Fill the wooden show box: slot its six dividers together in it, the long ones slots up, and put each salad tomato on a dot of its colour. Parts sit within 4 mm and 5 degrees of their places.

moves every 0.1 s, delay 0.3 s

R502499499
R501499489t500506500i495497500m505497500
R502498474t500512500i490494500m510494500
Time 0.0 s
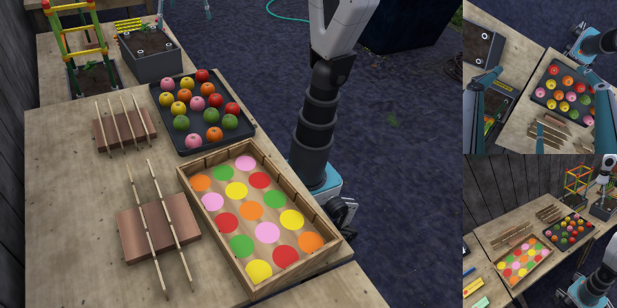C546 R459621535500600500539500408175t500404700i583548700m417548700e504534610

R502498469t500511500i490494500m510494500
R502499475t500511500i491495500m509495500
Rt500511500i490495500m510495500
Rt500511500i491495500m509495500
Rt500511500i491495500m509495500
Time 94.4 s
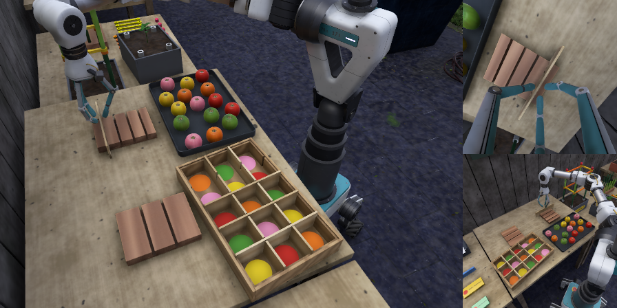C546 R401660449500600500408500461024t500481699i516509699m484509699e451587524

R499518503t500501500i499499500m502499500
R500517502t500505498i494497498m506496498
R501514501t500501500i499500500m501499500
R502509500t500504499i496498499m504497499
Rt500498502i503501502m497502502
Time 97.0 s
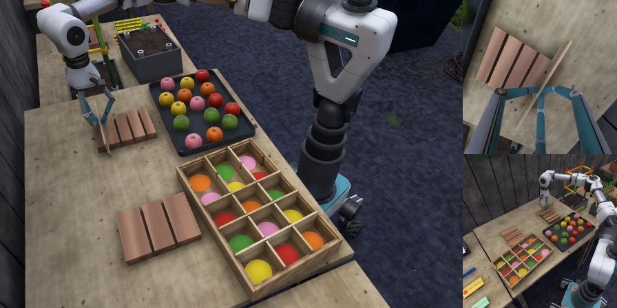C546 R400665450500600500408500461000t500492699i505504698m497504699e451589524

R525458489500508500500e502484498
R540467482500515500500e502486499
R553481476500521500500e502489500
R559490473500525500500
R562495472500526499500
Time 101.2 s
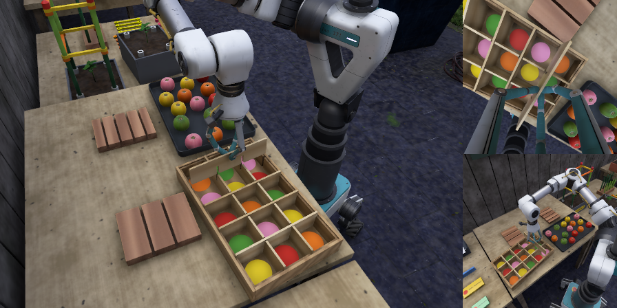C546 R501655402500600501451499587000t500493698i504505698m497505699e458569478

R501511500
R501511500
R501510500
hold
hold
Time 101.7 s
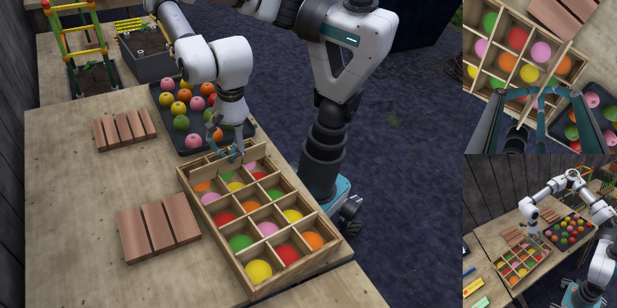C546 R501658402500600501451499587000t500493698i504505698m497505699e457571477

hold
hold
R501505500t500525490i472481484m529480483
R502510499t500529487i467478480m534477479
R502516499t500529486i466478479m534477478
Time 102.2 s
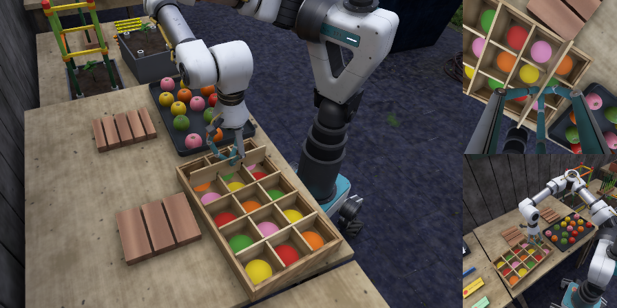C546 R501660402500600501451499587000t500493698i504505698m497505699e457571477

R501520499
R500523499m534476478
R500525500
R500522500
R500518500
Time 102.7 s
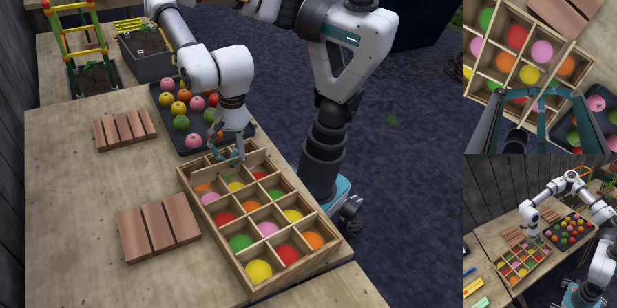C546 R501663402500600501451499587000t500495697i504506698m497506699e457573476

hold
R501510501
Rt500527488
hold
hold
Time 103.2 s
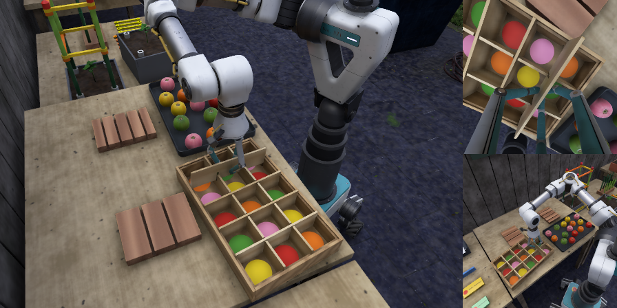C546 R501668402500600501451499587000t500495697i504506698m497506699e456576475

hold
R500509500
R500511500
hold
hold
R501508501
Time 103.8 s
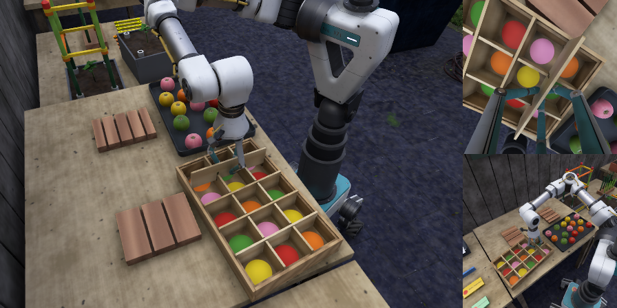C546 R501668402500600501451499587000t500495697i504506698m497506699e456576475

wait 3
R501501501
R501495501
R501494500501500501500
R502495500502500501500
Rt500528487
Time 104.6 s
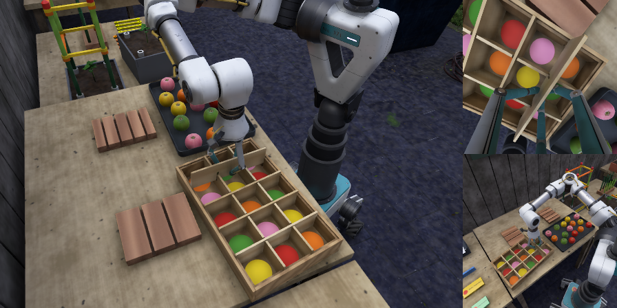C546 R501669402500600501451499587000t500494697i504506698m497506699e456576475

hold
hold
hold
hold
hold
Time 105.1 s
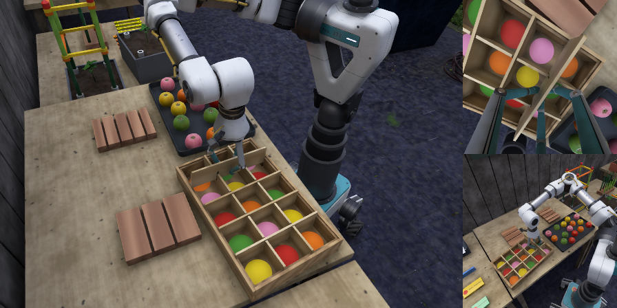C546 R501668402499600503451497587000t500494697i504505698m497505699e457576474

R501498501500501500500
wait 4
R501499501500501500500
R500500500501501499500
R500500500501500498500
R500501500502500497500
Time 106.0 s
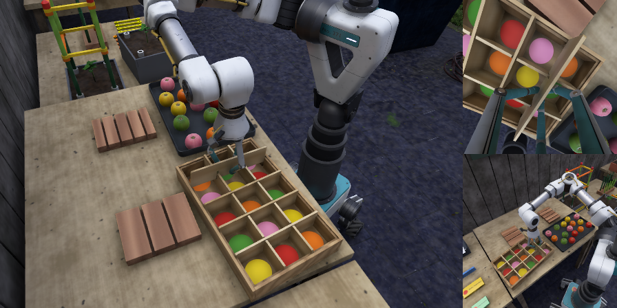C546 R501668402499600503452497588000t500494697i504505698m497505699e457575474

R500502500502500496500
R500503500503500496500
R500503500502500496500
R501503500
R501503500501500499500
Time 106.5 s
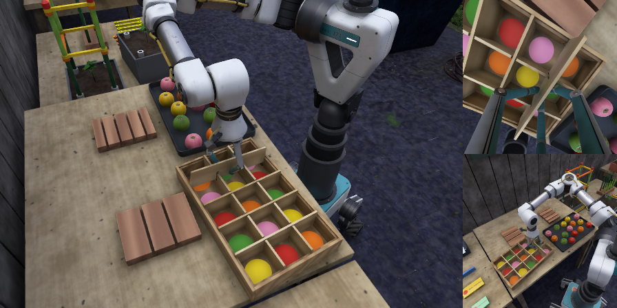C546 R501668402503600505452497588000t500494697i504505698m497505699e456577474

R501502500e500500500
hold
hold
hold
R501502500
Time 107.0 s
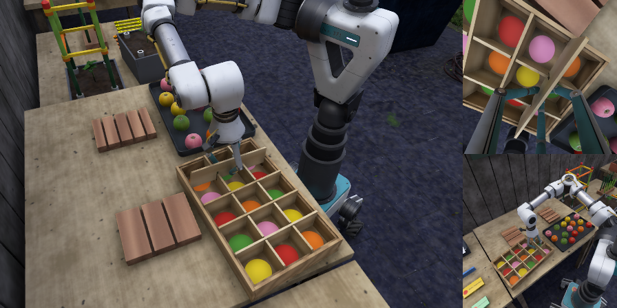C546 R501669403506600507452497588000t500494697i504506698m497506699e456578474

R502503500
R502504500
R502505500
R501506500
R501507500
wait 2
